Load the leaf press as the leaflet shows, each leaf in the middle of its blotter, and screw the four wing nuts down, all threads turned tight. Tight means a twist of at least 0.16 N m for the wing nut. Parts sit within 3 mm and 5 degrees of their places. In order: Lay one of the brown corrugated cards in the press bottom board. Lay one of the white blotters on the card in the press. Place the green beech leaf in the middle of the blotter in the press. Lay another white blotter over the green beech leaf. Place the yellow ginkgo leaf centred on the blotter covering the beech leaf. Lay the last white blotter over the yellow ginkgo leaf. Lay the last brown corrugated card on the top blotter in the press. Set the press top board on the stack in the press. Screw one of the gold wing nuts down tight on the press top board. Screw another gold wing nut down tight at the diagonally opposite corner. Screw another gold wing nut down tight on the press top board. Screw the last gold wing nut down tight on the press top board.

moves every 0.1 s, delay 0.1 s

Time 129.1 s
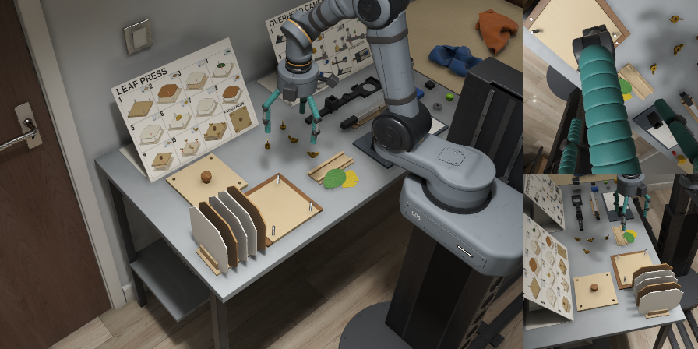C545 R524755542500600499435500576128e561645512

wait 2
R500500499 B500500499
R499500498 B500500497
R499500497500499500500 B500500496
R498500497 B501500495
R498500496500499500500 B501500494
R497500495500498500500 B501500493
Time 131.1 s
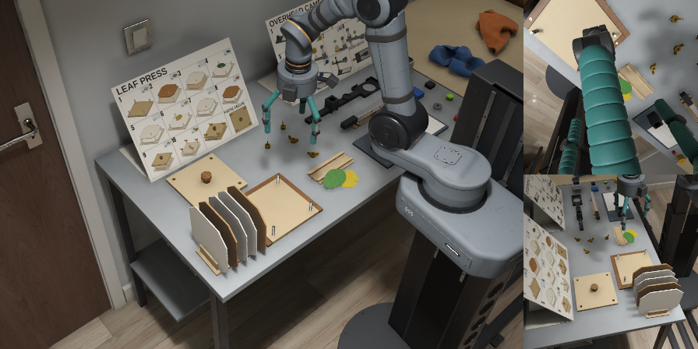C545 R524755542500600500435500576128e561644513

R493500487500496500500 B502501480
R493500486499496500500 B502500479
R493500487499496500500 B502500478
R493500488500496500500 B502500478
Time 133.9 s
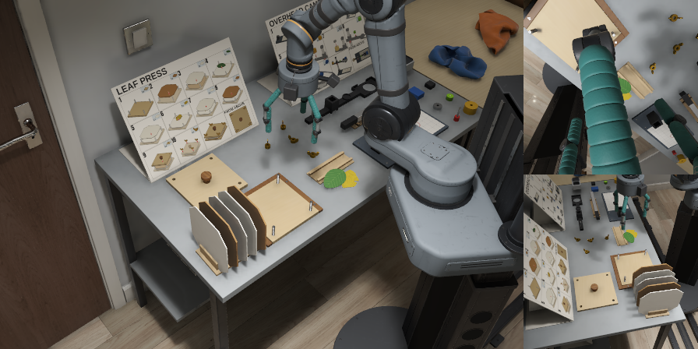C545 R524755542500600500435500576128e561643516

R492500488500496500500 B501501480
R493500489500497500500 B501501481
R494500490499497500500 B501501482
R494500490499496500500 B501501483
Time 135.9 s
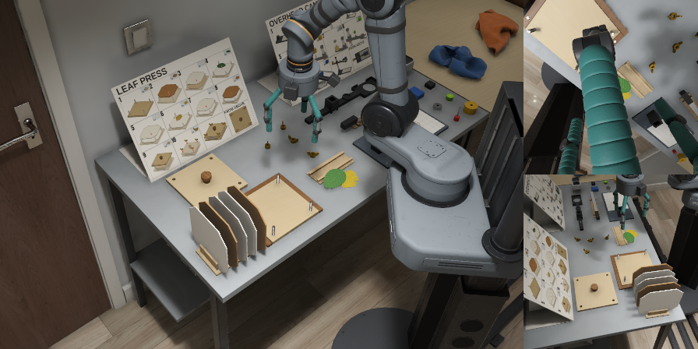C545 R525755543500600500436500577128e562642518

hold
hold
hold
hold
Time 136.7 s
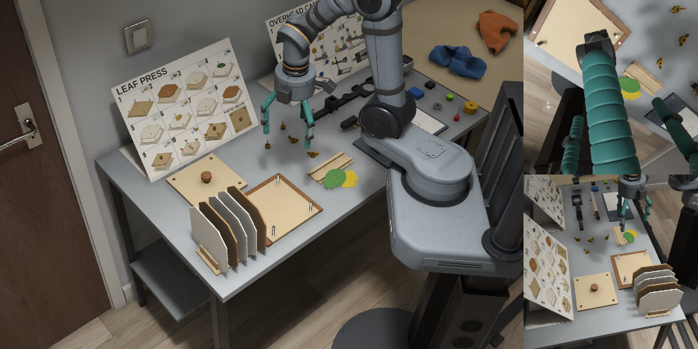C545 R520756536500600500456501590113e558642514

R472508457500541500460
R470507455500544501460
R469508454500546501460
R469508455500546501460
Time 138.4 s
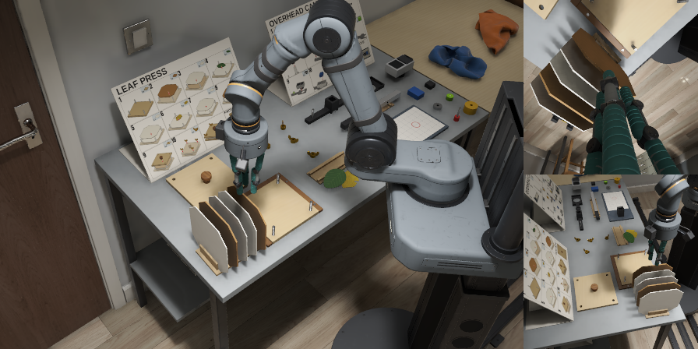C545 R493763497500600500579500561024e534646489

R500499500e508508500
Re510511499
R500499501e511512499
Re511514499
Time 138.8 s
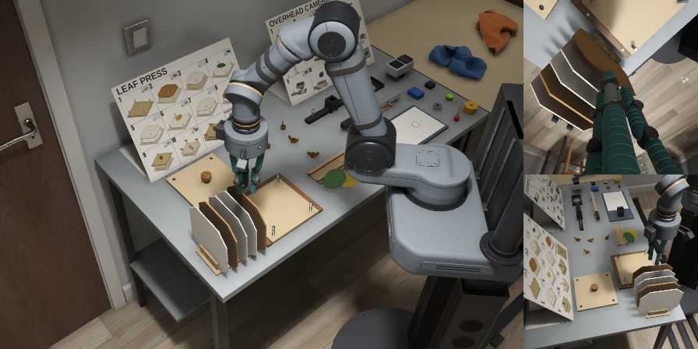C545 R493763497499600500579500561024e538650489

Re511516498
Re511517498
Re510517499
R500500500e508515499
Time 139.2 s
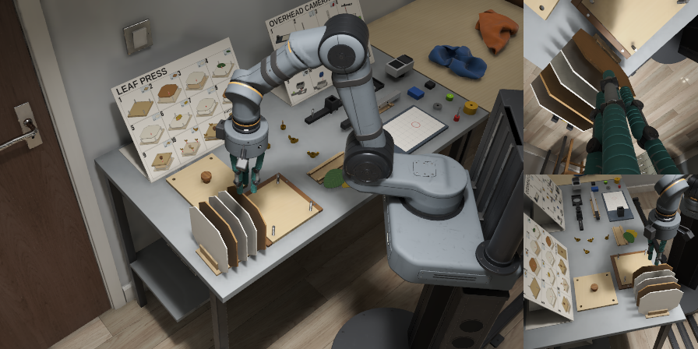C545 R493763497499600500579500561024e542655488

R501501500e506513499
Re505511499
R500501500
Re500505500
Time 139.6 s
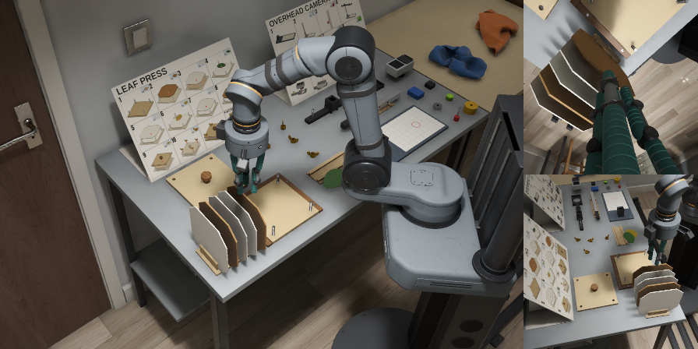C545 R493763497499600500579500561024e545662487

hold
hold
hold
R500502500
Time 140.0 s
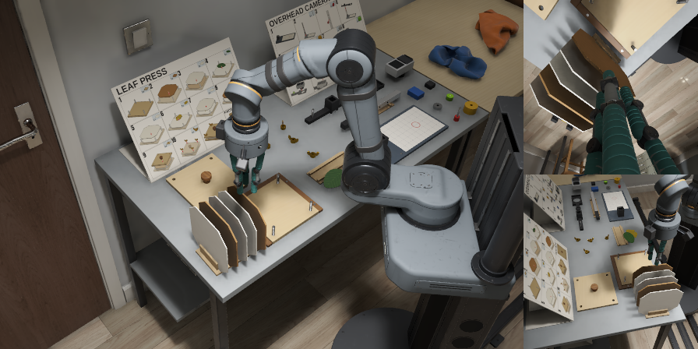C545 R493763497500600500579500561024e545662487

R501509500499500499500
R501516500499499499500
R500518501
R500516500
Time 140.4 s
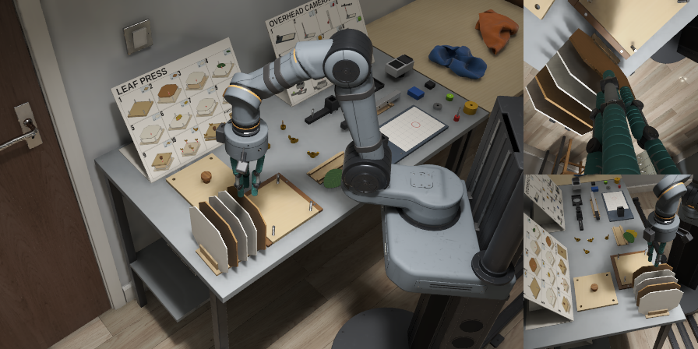C545 R493767497501600499579500562024e543663488

R501514500
R500512500
R500508500
hold
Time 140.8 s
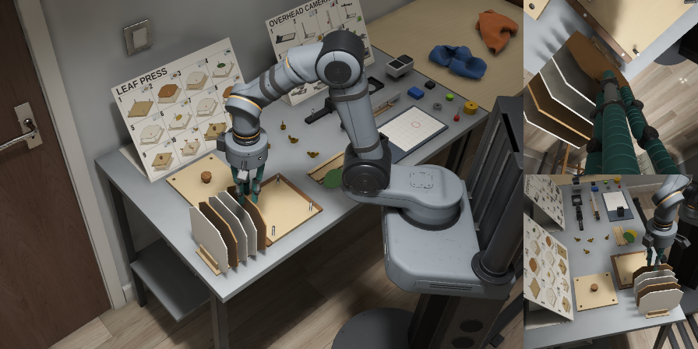C545 R493773497501600499579500562024e540664489

hold
R500500500500500500476
hold
hold
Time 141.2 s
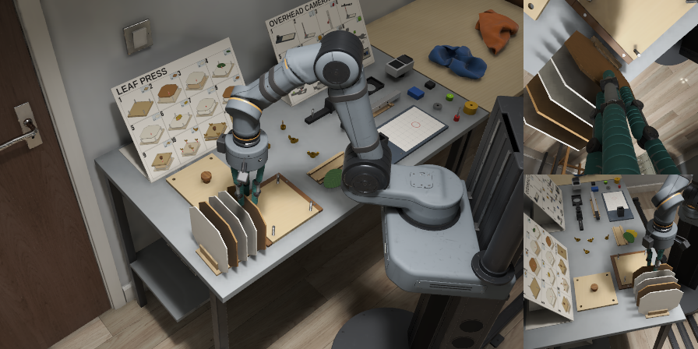C545 R493774497500600499579500562021e539664489

hold
hold
hold
hold
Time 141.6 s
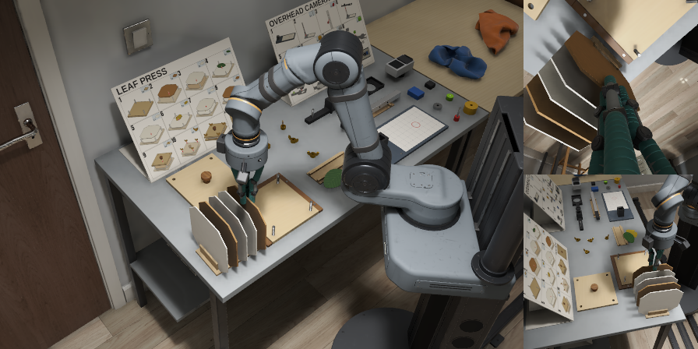C545 R493774497500600499579500562009e539664489

hold
hold
hold
R500489500
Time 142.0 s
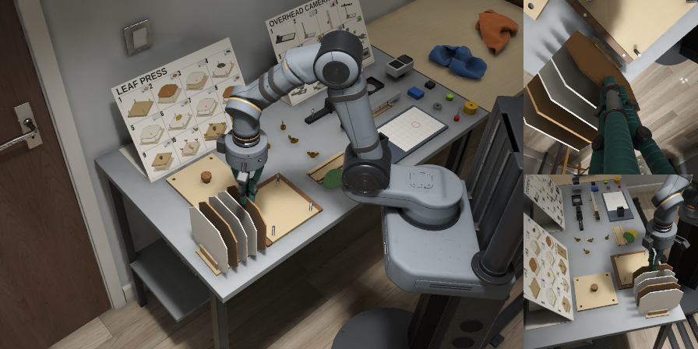C545 R493774497500600499579500562009e539664489

R501478501499500501500
R505472505497500503500
R511474510495500505500
R517485518492499509500
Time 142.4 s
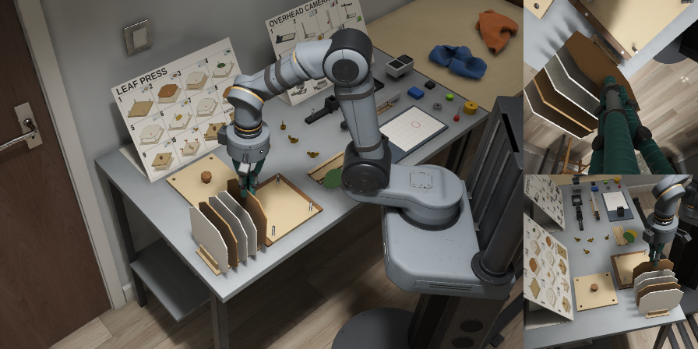C545 R495765499497600497579504562008e549661490

R522498523489499512500
R523505525487499514500
R523508525487500514500
R523510524488499514500
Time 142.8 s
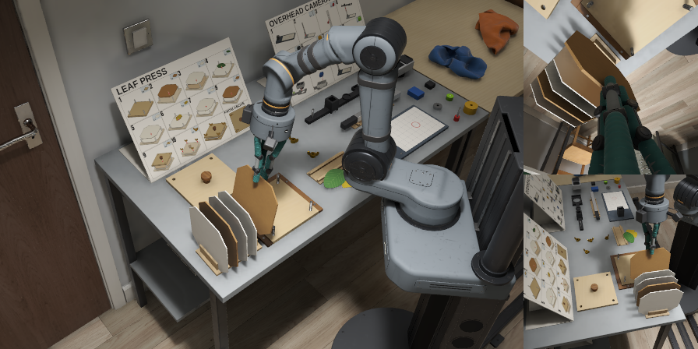C545 R504764508478596481575529560008e564660500

R521510522489499514500
R515507517492499510500
R508505511495500507500
R504504508496500505500e508502527
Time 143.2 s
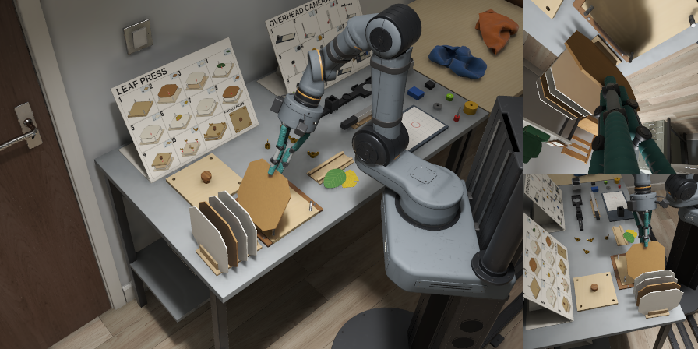C545 R512767516463587469568549555008e569660510

R505504507496500504500e516503533
R508504508496499505500e514503530
R509504507496499506500e509504525
R510508510493500508500e505508536
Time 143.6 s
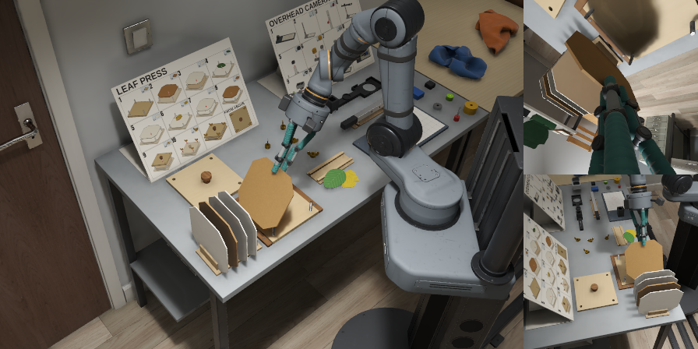C545 R514769520457583464565556552008e574662522

R514513516490499511500e502516553
R518517522488499514500e501526565
R518519523488500515500
R516520520488500516500
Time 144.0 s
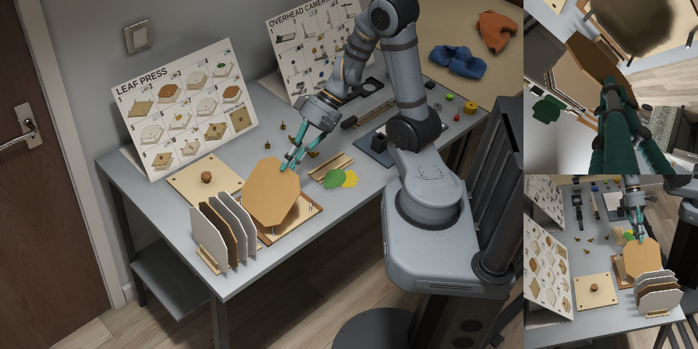C545 R520774526446570453554572544008e575668543

R514520518489500515500
R513519516490500513500
R510517513492499510500
R507513508494499507500
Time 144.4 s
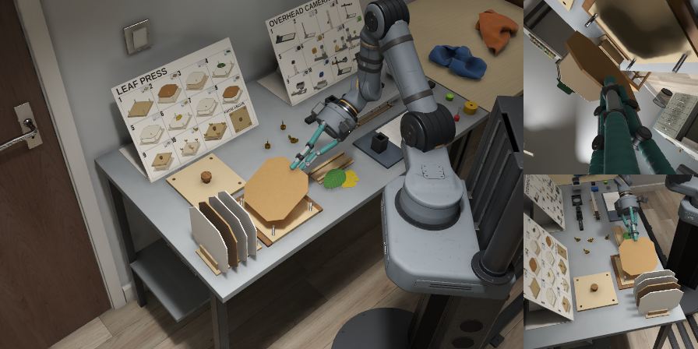C545 R526783534433547443536588530008e580689570

R504509504496500505500
R502504502
hold
hold
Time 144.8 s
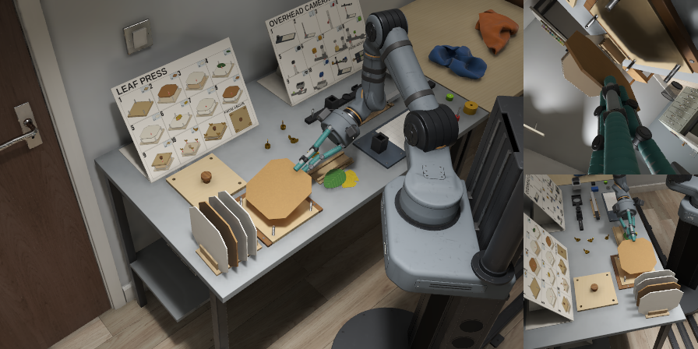C545 R529787536429537440528593524008e583700578

hold
R498509499
R497517498
R497522498
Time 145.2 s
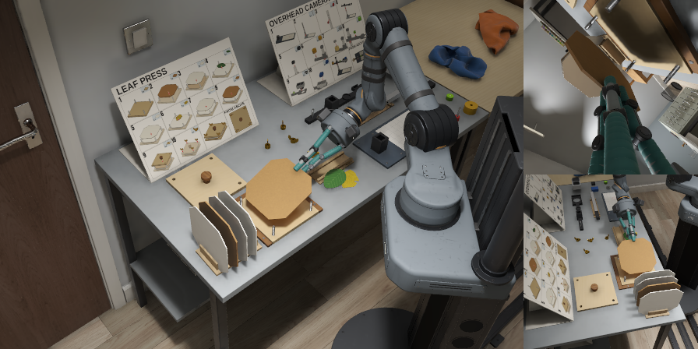C545 R528788536429538440529593524008e582701578

R497522498500500500500
R497517498
R498511499
R499507499
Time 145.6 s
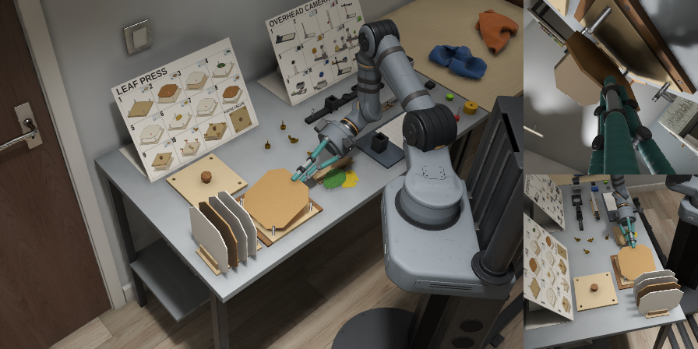C545 R527797535429537440528593523008e579710581

R499505499500500500517
R499503500
hold
hold
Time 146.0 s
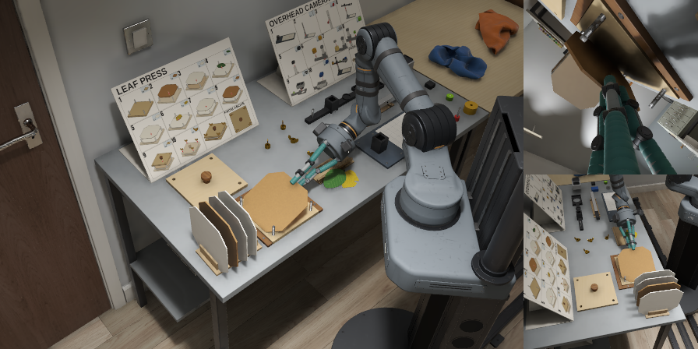C545 R527800535429537440528593524017e578713582

hold
hold
R500501500501500499500
R501503501502500498500
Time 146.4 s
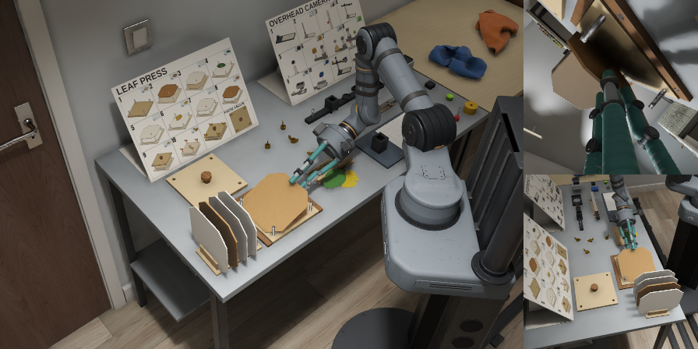C545 R527800535429537440529593524026e578713582

R502505501504500496500
R502509502507500493500
R502513502508500491500
R502514502508500490500
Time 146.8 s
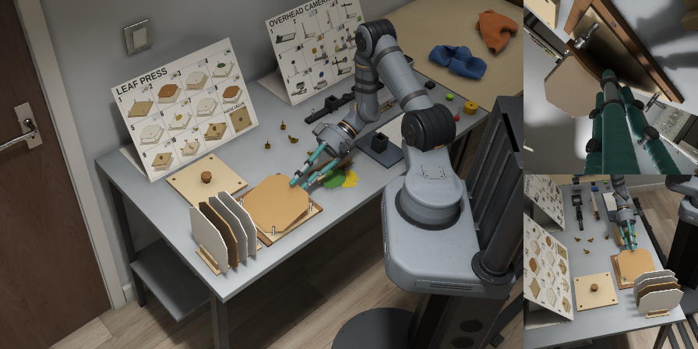C545 R527803536433547443536588531026e577709580

R502514501508500491500
R501511501506500493500
R501507500504500495500
hold
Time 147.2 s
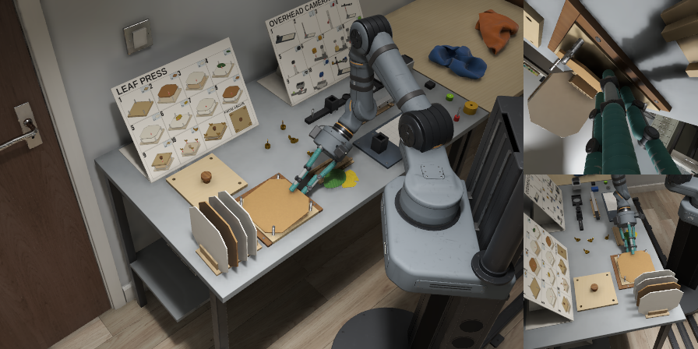C545 R528808536439560448546580538026e573705577

R500501500501500499500
hold
hold
R504501504
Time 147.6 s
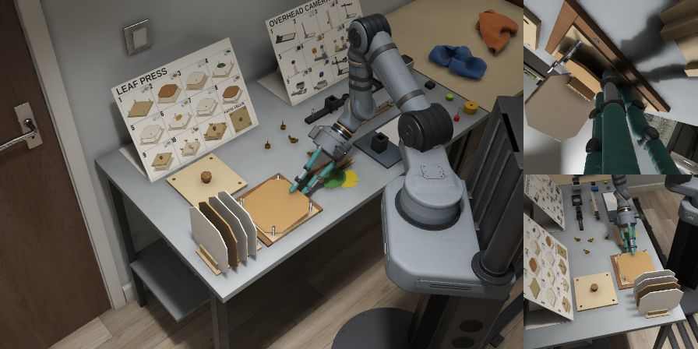C545 R528808536440561449547579539025e572703576

R508500507
R510497509
R508492507
R502481502502500498500
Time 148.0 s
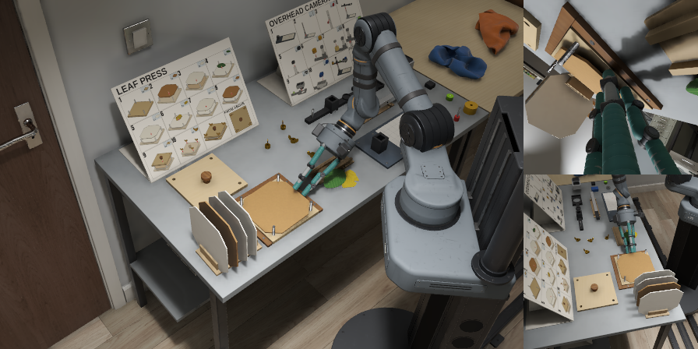C545 R531807539440561449547579539026e575703577

R496470495503500496500
R484467483506500492500
R474468472509500489500e475444435
R469470466511500487500e480447421
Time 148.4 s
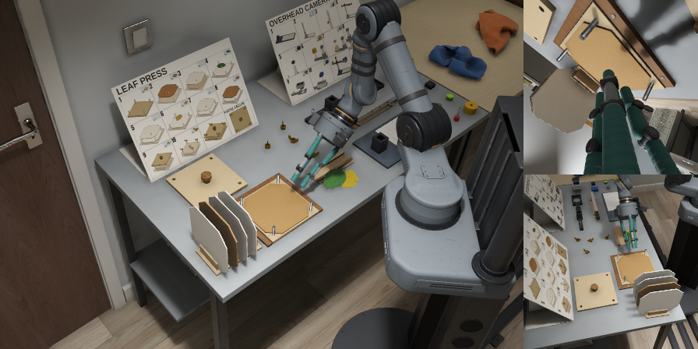C545 R526794533447572455555569546026e570681559

R471470466511500486500e491455421
R474471470510501487500e497465433
R474474473509501489500e498475445
R475476475508501490500
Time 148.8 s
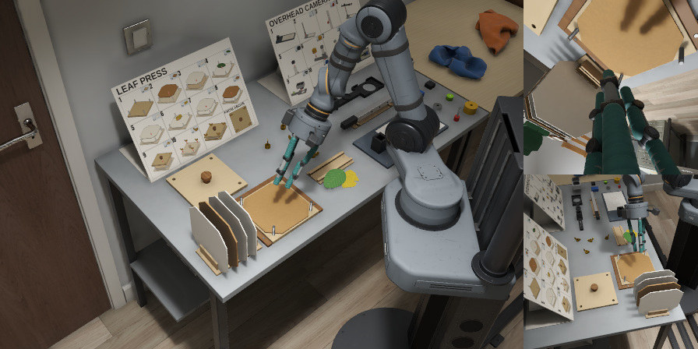C545 R515782521461586467566551555026e567668535

R476476476508501489500
R476475476509501489500
R474474473510502488500
R472473471511502486500
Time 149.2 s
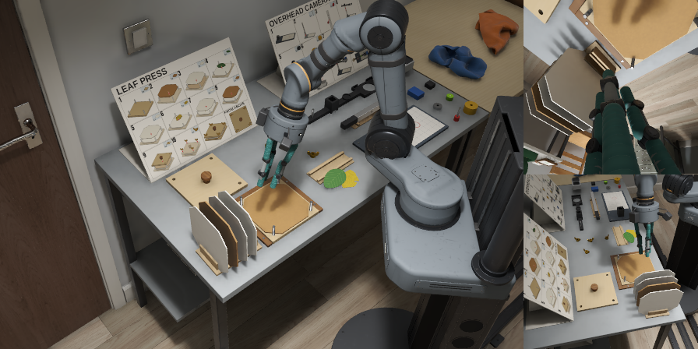C545 R504772510475594478573533560026e565662516

R470478469512502486500
R469485468512502486500
R474494472510502488500
R480501479507501491500
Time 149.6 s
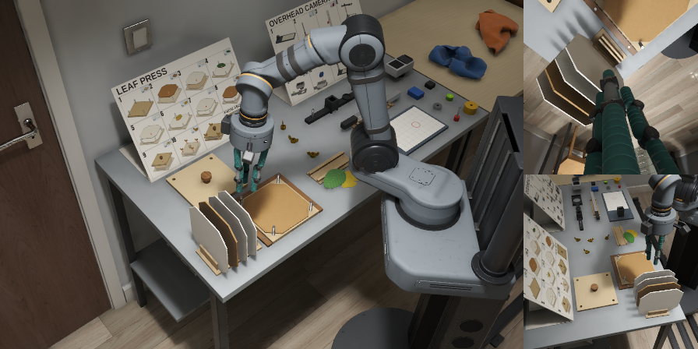C545 R490763495496600496578505562026e547663498

R490503489503501495500
hold
hold
hold
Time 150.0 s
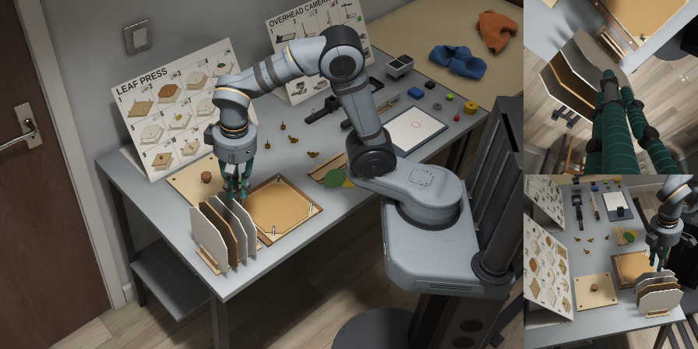C545 R487763493500600499579500562026e541665495

hold
R501509500
R502516501
R501518501
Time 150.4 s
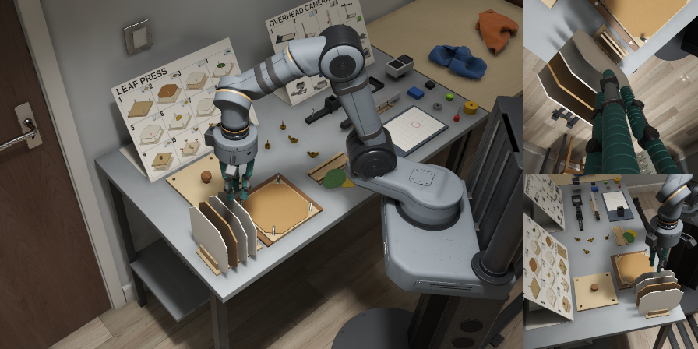C545 R488767493500600499579500562026e540665495

R500516500
R500515500
R501513500
R500507500
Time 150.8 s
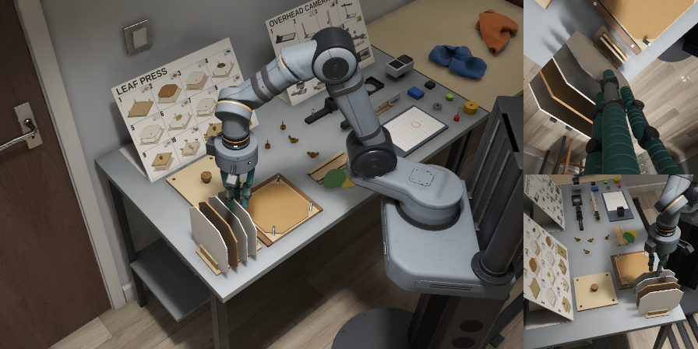C545 R488773493500600499579500562026e537666495

R500502500
hold
R500500500500500500474
hold
hold
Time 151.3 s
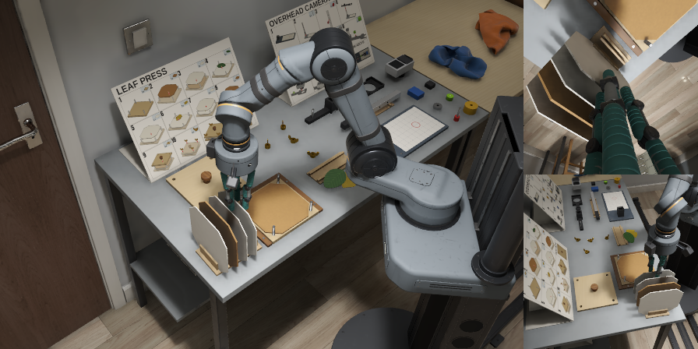C545 R488774493500600499579500562025e537666495

hold
hold
hold
hold
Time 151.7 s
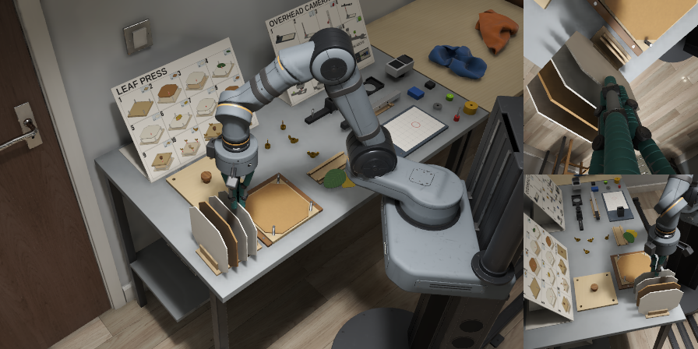C545 R488774493500600499579500562007e537666495

hold
hold
hold
R501489500
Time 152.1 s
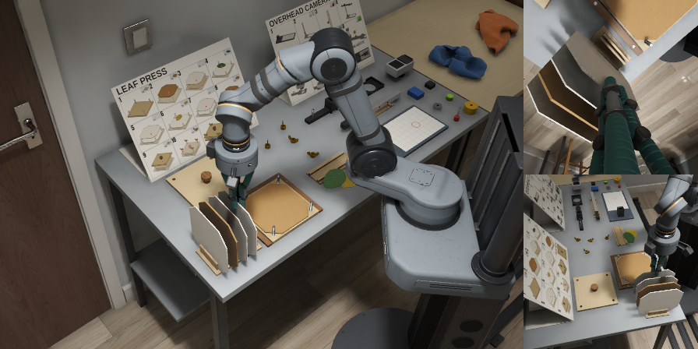C545 R488774493500600499579500562006e537666495

R501478501500500501500
R506473506498499503500
R512474512495499505500
R519485520491499509500
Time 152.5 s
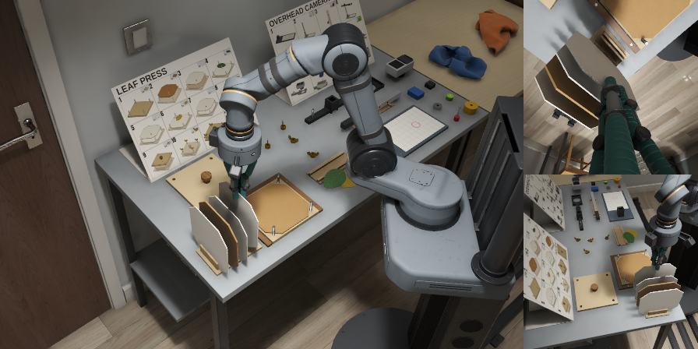C545 R489765494497600497578504562006e543664496

R525498525488500512500
R527505527487500514500
R527507527487499514500
R526509527488499514500
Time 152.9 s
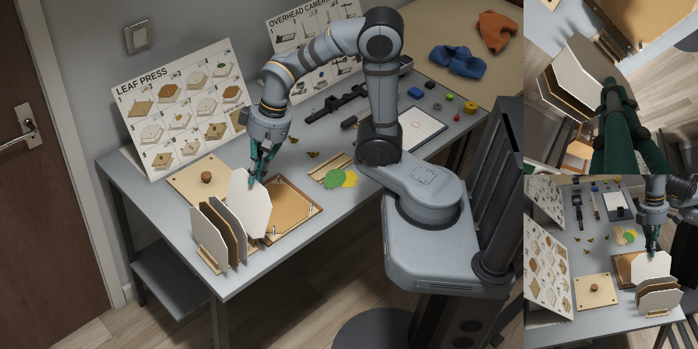C545 R500764505478596481575529560006e562661506

R525511527488499514500
R524512527488499514500e520505540
R523513526488500514500e516509545
R523514525487500515500e511515549
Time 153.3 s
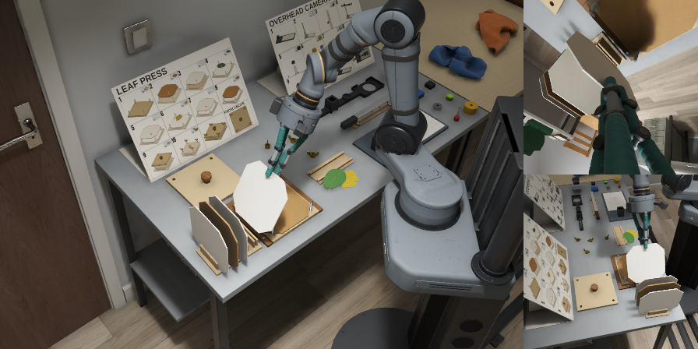C545 R511769516460585465566553553006e574662521

R522516525487499515500e507523554
R520518524488499515500e506530556
R519519523489499515500e504537558
R518520523489500515500
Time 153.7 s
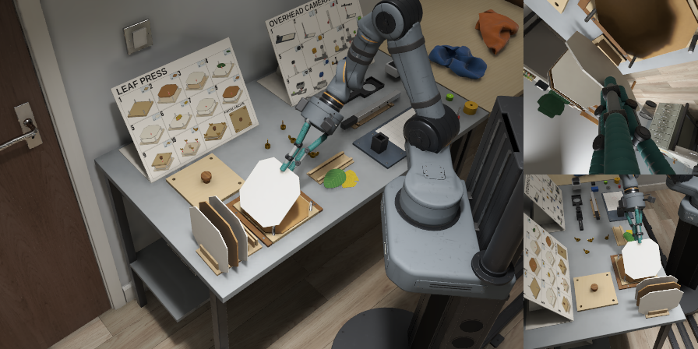C545 R520776526443566451551575541006e578671543

R517521522489500514500
R515519518490500512500e509548550
R512516514492500510500e507543542
R507512509494499507500e505531528
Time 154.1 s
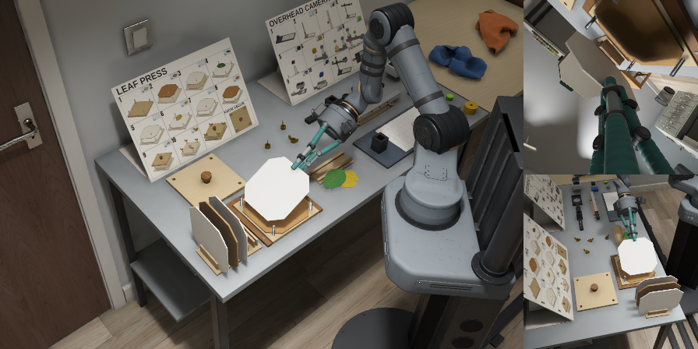C545 R528785536431542442533591527006e583695571

R504508505497499504500e502520517
R503504502499500502500
hold
hold
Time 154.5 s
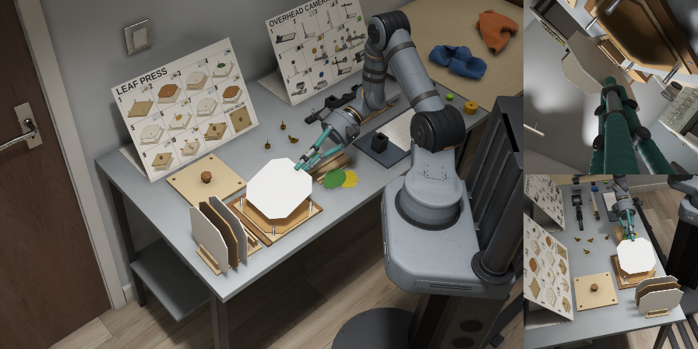C545 R529787537429537440528593524006e584701576

hold
R498508498
R496516497
R495520497
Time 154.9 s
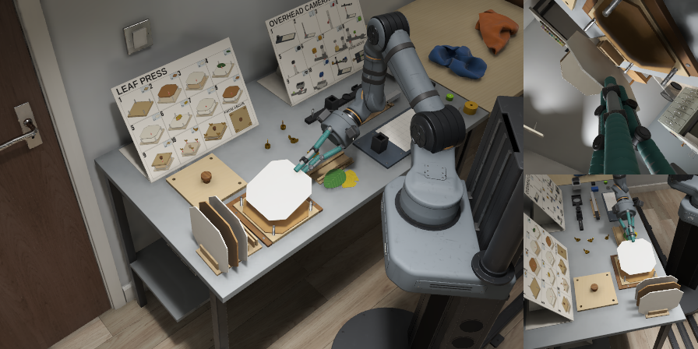C545 R528791536429537440528593524006e582704577

R496519497
R498515497
R498509498
R498506499
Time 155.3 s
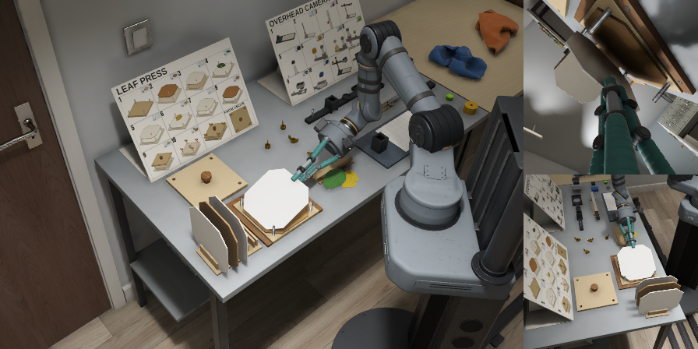C545 R527797535429537440528593524006e580710579

R498505499500500500520
R499503499
R500501500
hold
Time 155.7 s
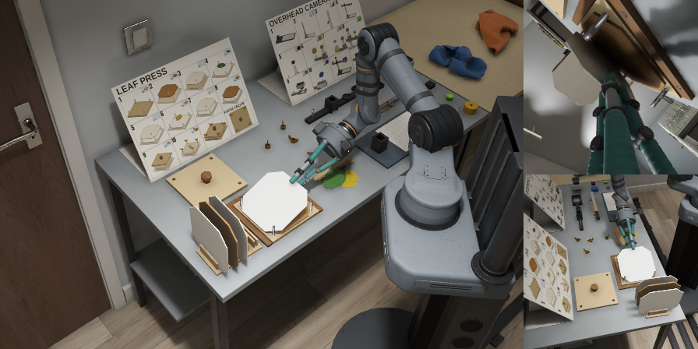C545 R526799535429537440528593524017e579712579

hold
hold
R500501500500500499500
R501503501502500497500
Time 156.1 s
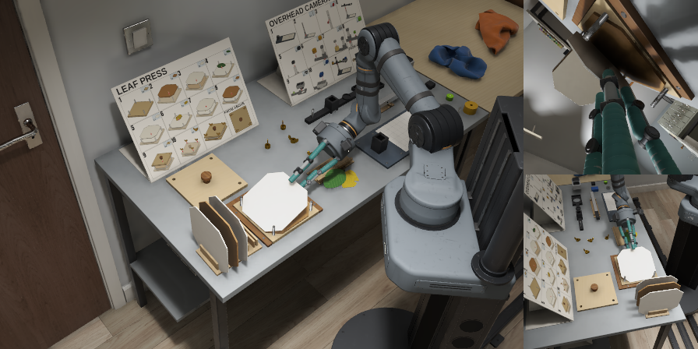C545 R526799535429537440529593524026e579712579

R502505502504500495500
R503509502506500493500
R503512502508500491500
R502514502509500491500
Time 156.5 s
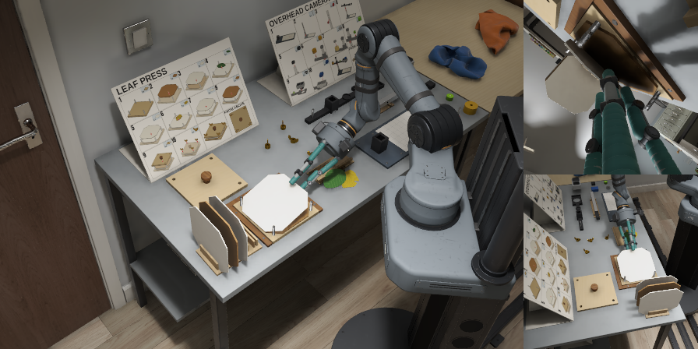C545 R527802536433547443536588530026e578708578

R501513502508500491500
R501511501506500493500
R501507500504500495500
R501504500
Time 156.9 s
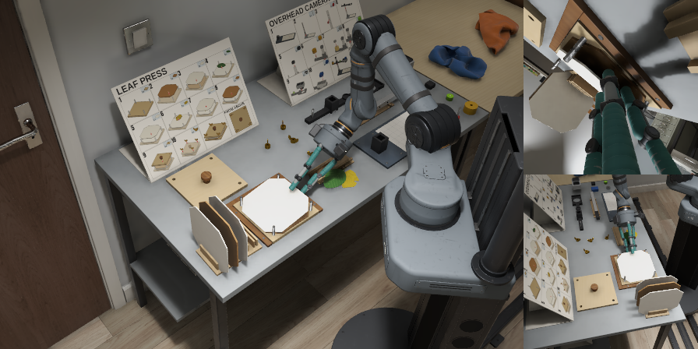C545 R528807536439560448546580538026e574703575

R500501500501500499500
hold
hold
R504501504
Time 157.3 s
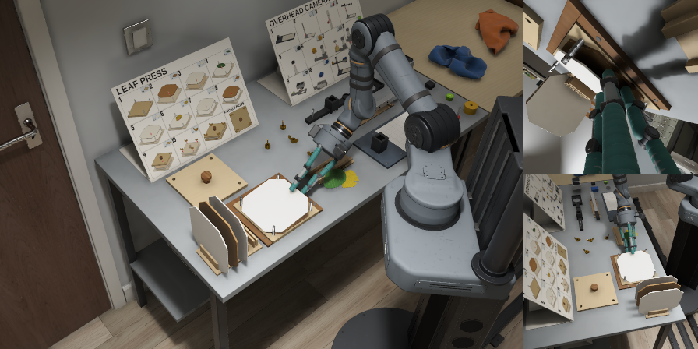C545 R528807536440562449547579540026e573702574

R508500507
R509497508
R508494507
R504494503
